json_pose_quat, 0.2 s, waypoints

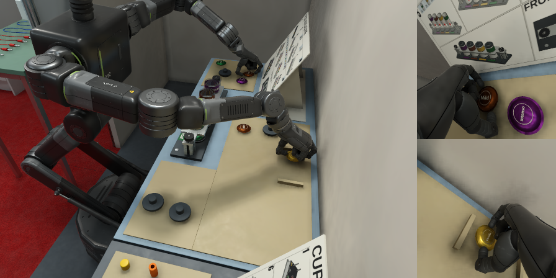R 723 -85 9, 0 0 -100, 100 1 0, 25, tips 16 19 107, 16 75 107, 6 44 67, -10 41 60, -21 40 54. L 504 428 1, 0 0 -100, -86 -50 0, 35, tips 15 -12 111, 15 -81 111, 6 -44 74, -10 -40 66, -22 -39 59. Base. Camera 630 -805 660, -19 74 -65, 97 25 0
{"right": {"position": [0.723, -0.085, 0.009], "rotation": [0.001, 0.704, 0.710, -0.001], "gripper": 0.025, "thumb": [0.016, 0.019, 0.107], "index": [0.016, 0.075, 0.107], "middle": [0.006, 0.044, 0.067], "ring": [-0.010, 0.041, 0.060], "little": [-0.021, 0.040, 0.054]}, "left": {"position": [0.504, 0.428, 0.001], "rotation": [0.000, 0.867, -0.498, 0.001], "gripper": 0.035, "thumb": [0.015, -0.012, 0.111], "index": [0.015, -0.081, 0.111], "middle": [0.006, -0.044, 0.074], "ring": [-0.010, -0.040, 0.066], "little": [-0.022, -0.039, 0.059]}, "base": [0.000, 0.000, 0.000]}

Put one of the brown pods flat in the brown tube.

{"right": {"position": [0.723, -0.085, 0.039], "gripper": 0.011, "thumb": [0.017, 0.025, 0.105], "index": [0.017, 0.069, 0.105], "middle": [0.006, 0.045, 0.066], "ring": [-0.010, 0.041, 0.059], "little": [-0.021, 0.041, 0.053]}, "left": {"position": [0.504, 0.429, -0.001], "rotation": [-0.001, 0.867, -0.498, 0.001], "gripper": 0.036, "index": [0.015, -0.081, 0.112]}}
